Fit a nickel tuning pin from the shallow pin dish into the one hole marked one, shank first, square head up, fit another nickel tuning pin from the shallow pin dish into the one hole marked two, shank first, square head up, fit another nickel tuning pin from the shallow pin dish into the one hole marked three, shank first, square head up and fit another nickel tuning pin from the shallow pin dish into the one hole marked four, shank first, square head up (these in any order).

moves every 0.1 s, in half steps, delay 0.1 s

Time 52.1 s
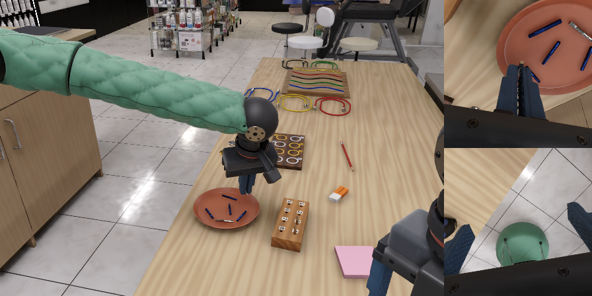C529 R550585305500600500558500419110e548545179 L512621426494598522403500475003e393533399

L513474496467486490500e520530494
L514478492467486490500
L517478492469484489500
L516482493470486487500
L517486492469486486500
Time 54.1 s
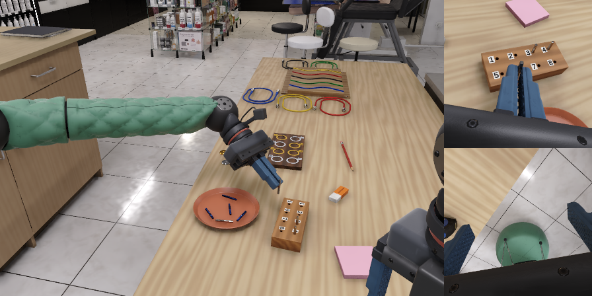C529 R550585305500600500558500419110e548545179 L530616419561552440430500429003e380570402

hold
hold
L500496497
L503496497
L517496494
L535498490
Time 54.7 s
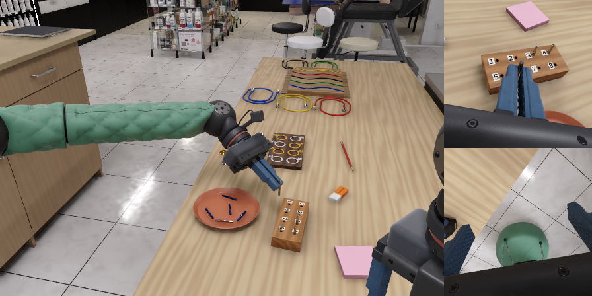C529 R550585305500600500558500419110e548545179 L531616419562550439430500429003e382571401

L547504487
L548510489
L538514490500498500500
L524518493
L508514497
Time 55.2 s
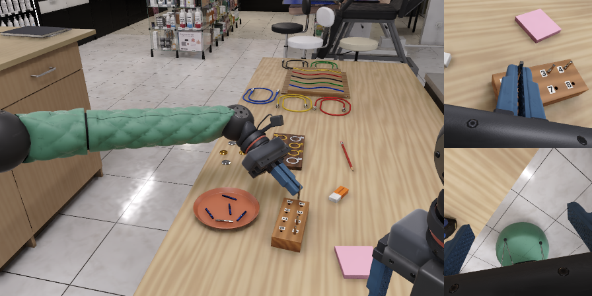C529 R550586305500600500558500419110e548545179 L542619417562550439430499428003e394573396

L500508497
L497502497
R499498499
R499498499
hold
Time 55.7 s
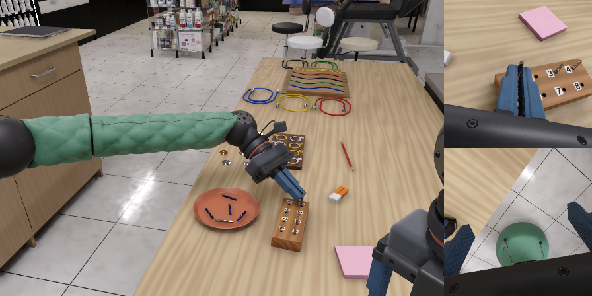C529 R550585305500600500558500419110e548545179 L543621417562550440430500428003e394574395

hold
L497498497
hold
L500498497
L500500497
hold
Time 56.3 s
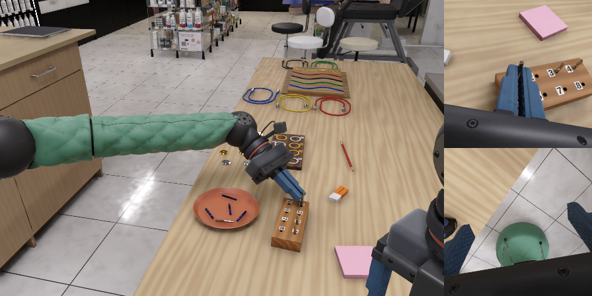C529 R550585305500600500558500419110e548545179 L543622417562550440430500428003e395575395

L497498497
L497498497
L499500499
hold
L499498496
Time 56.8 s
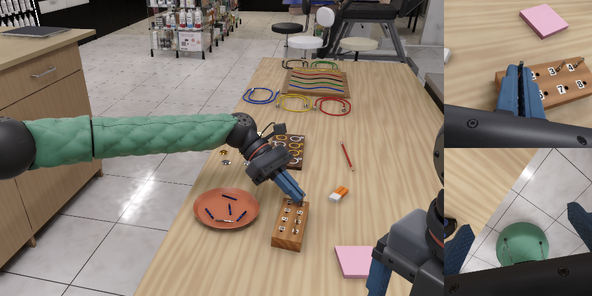C529 R550585305500600500558500419110e548545179 L543623417562550440430500428003e395575395

L497498497
hold
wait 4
L499494496
hold
hold
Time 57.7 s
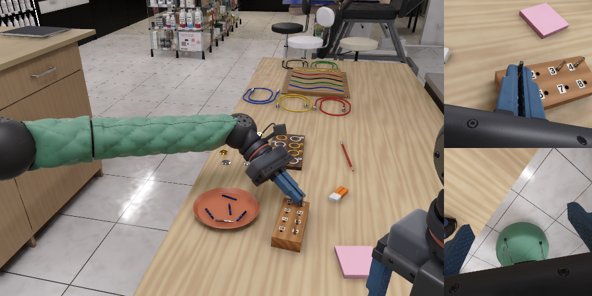C529 R550585305500600500558500419110e548545179 L543623417562550440430500428003e395575395

hold
L499500496
L499504496
L499504496e534504483
L499502499500500500510
L499500499
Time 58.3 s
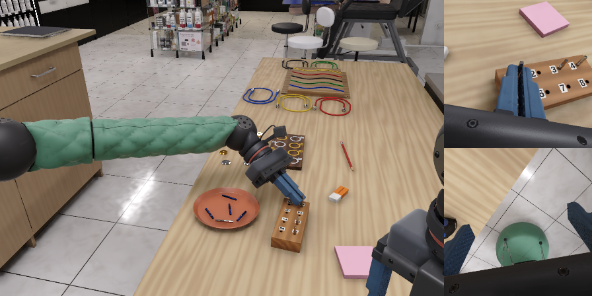C529 R550585305500600500558500419110e548545179 L543624416562550440430500428003e395575395

hold
hold
hold
hold
L487482501506498506500
L477470506511494511500
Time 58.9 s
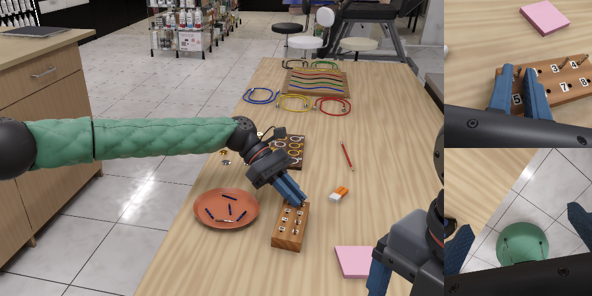C529 R550585305500600500558500419110e548545179 L543625416562551440431499428013e394574396

L472466506517492517500
L469472500523490523500
L465476499523488525500
L460482497521486527500
L458484494521488527500e497438508
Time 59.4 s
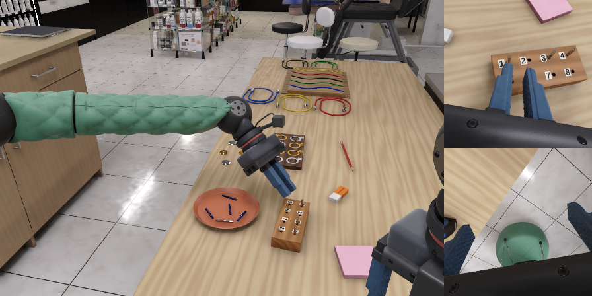C529 R550585305500600500558500419110e548545179 L534618418555571456438500422013e383558402

L456486493521488527500
L453488493520488528500
R500496497 L452490491518488530500
L453494490518488530500
L452496489518488530500
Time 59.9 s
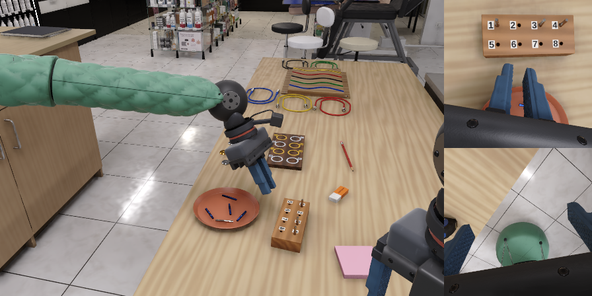C529 R550585305500600500558500419110e548545179 L522616416538590477448500415013e378540405

L452500489516488530500
L452502489516488530500e534464489
L456504487516488533500e541466485
L459504487516488533500
L460510486513488533500
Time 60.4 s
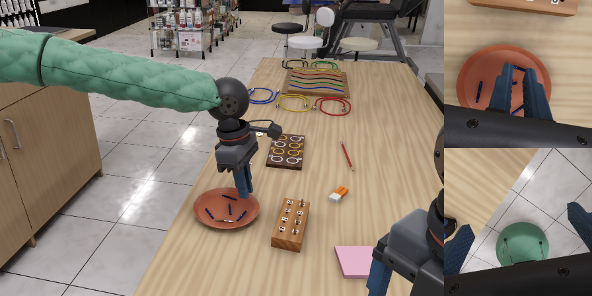C529 R550585305500600500558500419110e548545179 L510618414512599495459500409013e380529403

L463510489511488531500
L469514489513488533500
L473514490513488533500
L479516490511488534500
L484516493510488533500e581514468
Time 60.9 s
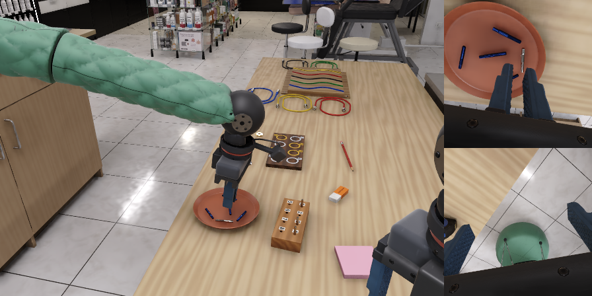C529 R550585305500600500558500419110e548545179 L501622412482598506470500405013e391526399

L492514494507490527500e578516468
L494510494506494520500
L496506496503496511500
R496496499 L497500497501498504500
hold
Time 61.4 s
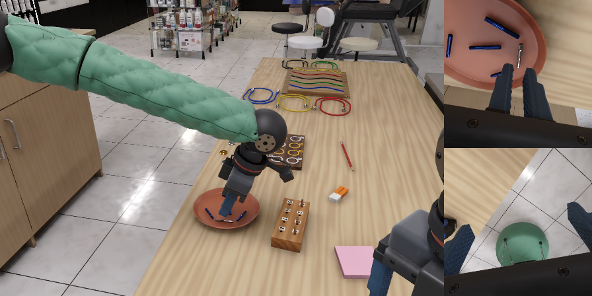C529 R550586305500600500558500419110e548545179 L499626411463593508477500403013e401526394

hold
hold
hold
L500498500
R499496499 L499500501
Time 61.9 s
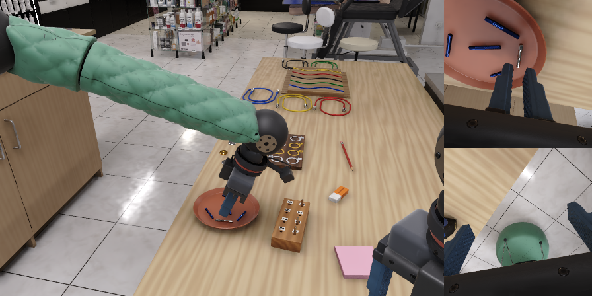C529 R550585305500600500558500419110e548545179 L499626411463593509477500403013e401526394

hold
hold
hold
L500500497503500508500
L500506497506500517500
L499512496506500523500
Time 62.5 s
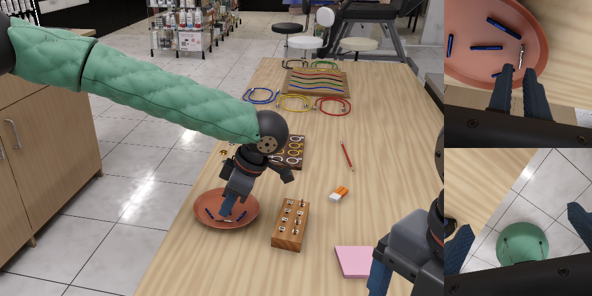C529 R550585305500600500558500419110e548545179 L500627411459591510476500403013e405527392

L499514499506500525500
L500510497506500523500
L499508499506500517500
L497506500
L496504499
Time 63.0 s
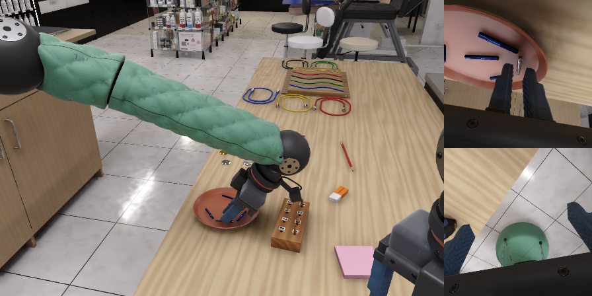C529 R550585305500600500558500419110e548545179 L500631411443581514477500403013e415532387

L497502500
R497498500 L497502500
L499500499
L499500499500500500486
hold
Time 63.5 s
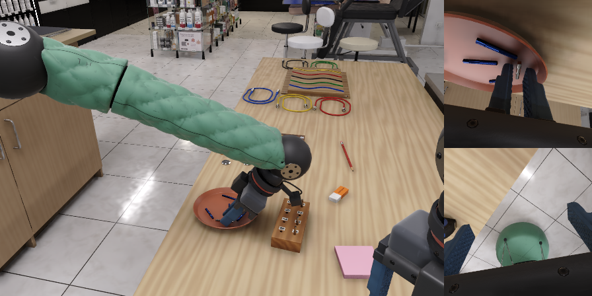C529 R550585305500600500558500419110e548545179 L500632411443581514477500403013e416533387

hold
hold
hold
L497500500497500489500
L496502501494500480500e483506511
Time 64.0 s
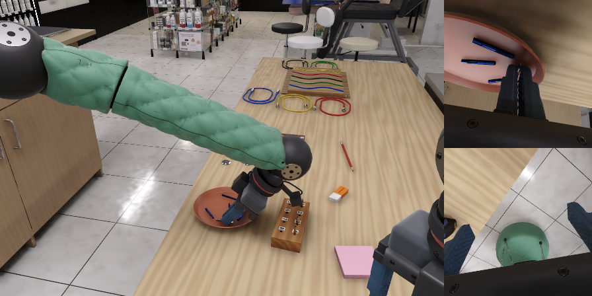C529 R550585305500600500558500419110e548545179 L500632411444581514477500403003e414532388

L493500501496500484500
L496500499
hold
L499500499
R499496499 L497496500500500497500
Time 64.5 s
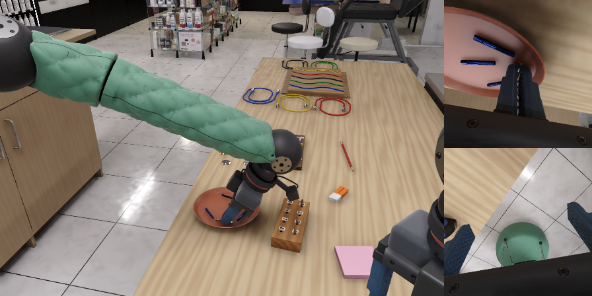C529 R550585305500600500558500419110e548545179 L500632411451586512477500403003e411531390

L499480501497502492500
L501464501496502484500
R496496499 L506456500494502475500
L510456501492504466500
L514462500490504465500
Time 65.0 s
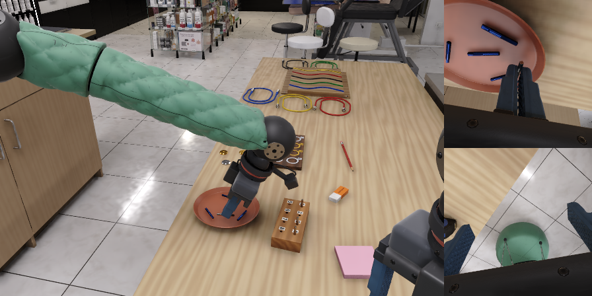C529 R550585305500600500558500419110e548545179 L501625411465593510475500403003e399526395

R497498500 L518468501490504465500e462508518
L525472503489504463500e467510516
R500498500 L528474503489504463500
L528476500489504466500
L531478500487504465500
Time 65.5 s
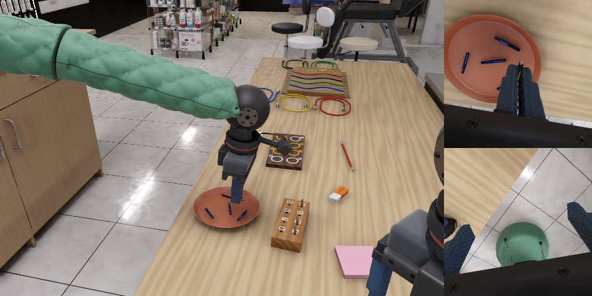C529 R550585305500600500558500419110e548545179 L508618412498600501471500404003e385526401

L533482501489504463500
L533486501489504463500
L534488500487504465500
L537488500487504465500e492542506
L534492500487504465500
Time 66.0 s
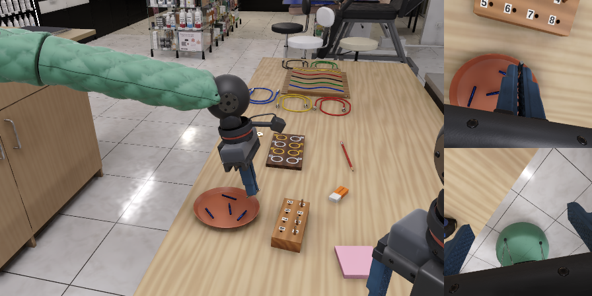C529 R550585305500600500558500419110e548545179 L517614413530595489467499406003e376534405

L534494500487504465500
L533498499487504465500
L531498497487504465500
L528500497487504465500
L527502496486504466500
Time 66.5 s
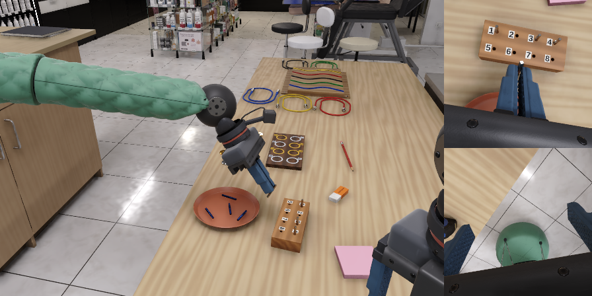C529 R550585305500600500558500419110e548545179 L527613413558578477463500407003e370548407

L521504496485504465500
L517504494486504466500
L513504496487504470500
L508502494492504477500
L504502493496502487500
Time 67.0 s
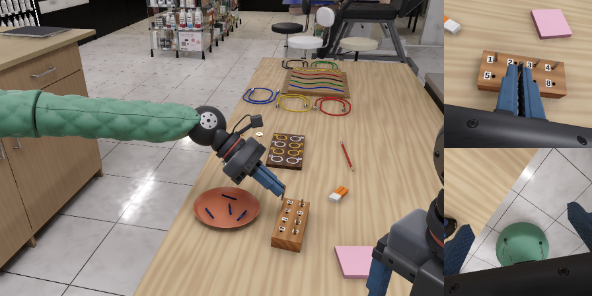C529 R550585305500600500558500419110e548545179 L532615413577554466459500409003e365567406

hold
L499496496
L499496496500500500500
L500496497
hold
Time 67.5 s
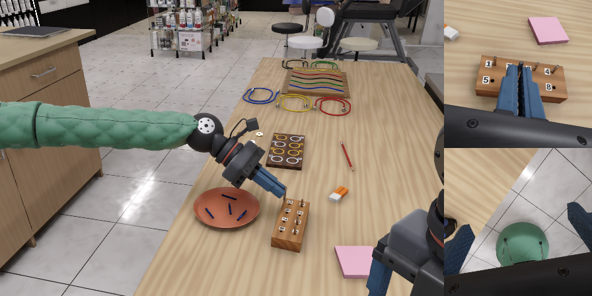C529 R550585305500600500558500419110e548545179 L532615412579551465459500409003e365569405

L500494497
L501494496
Le523504494
hold
hold
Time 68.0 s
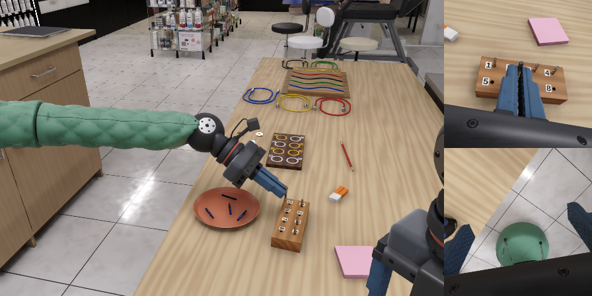C529 R550585305500600500558500419110e548545179 L532615412579551465459500409003e365567405

hold
L511498492
L523500486
L530506482
L531512483
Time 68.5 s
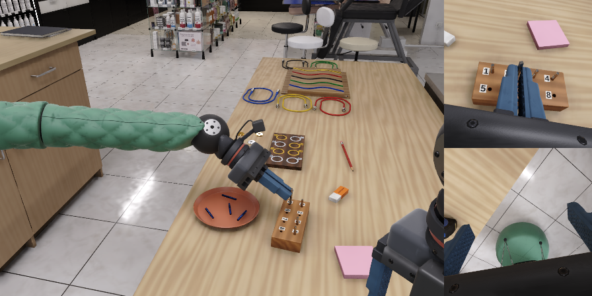C529 R550585305500600500558500419110e548545179 L537616410579551465459500409003e370568405

L523516486
L511518492
R497496497 L503512497
L500506497
hold
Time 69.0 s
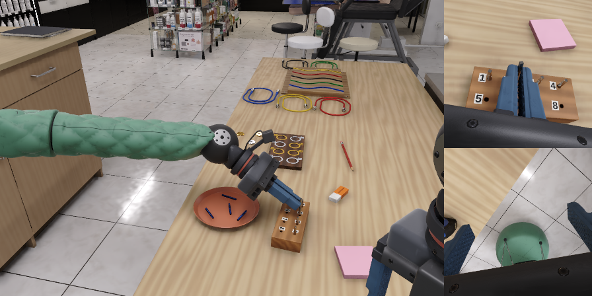C529 R550585305500600500558500419110e548545179 L540621409579551465459500409003e373571403

hold
L500496497
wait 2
L500496497
L500498497
hold
L499498496
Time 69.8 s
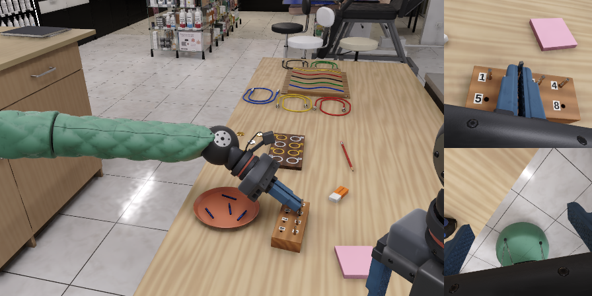C529 R550585305500600500558500419110e548545179 L540622409579551465459500409003e374572403

L499500496
L499500499
hold
L500498497
L500500497
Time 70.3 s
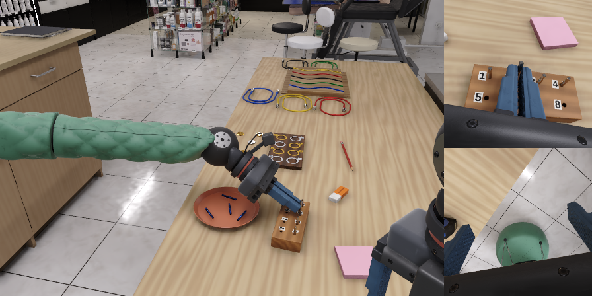C529 R550585305500600500558500419110e548545179 L540622409579551465459500409003e374572403

hold
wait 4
L497496497
hold
hold
hold
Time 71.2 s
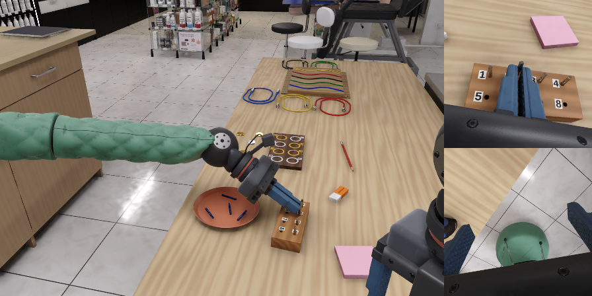C529 R550585305500600500558500419110e548545179 L540623409579551465459500409003e373573403

L499500496
L499504496
L499506499
L499504499500500500510
hold
L500496497
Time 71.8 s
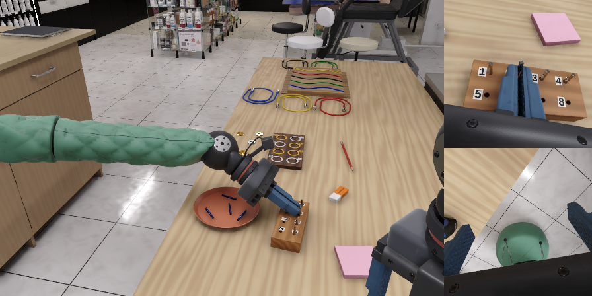C529 R550585305500600500558500419110e548545179 L540625409579551465459500409003e374574402

Le521504493
hold
hold
hold
hold
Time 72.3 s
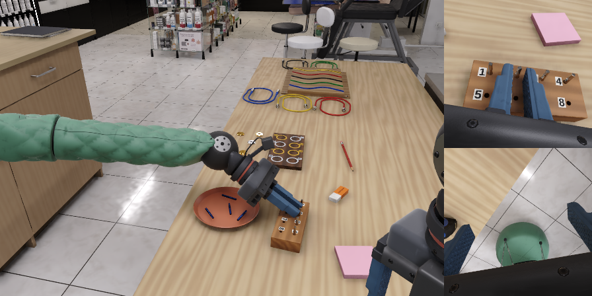C529 R550585305500600500558500419110e548545179 L540625409579551465459500409013e374573403

L492482500
L484464504500500500516
L475452508
L470448510500500500540
L467446513500500500540
